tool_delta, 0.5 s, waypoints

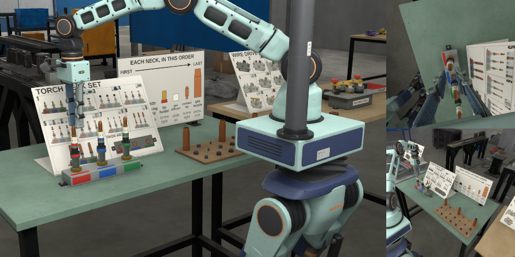R -354 388 1444, 0 100 0, -68 0 73, 26. Base. Camera 586, 0 28 96, 100 0 0

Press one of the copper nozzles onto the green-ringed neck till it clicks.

R314491486500499436503 B500500500
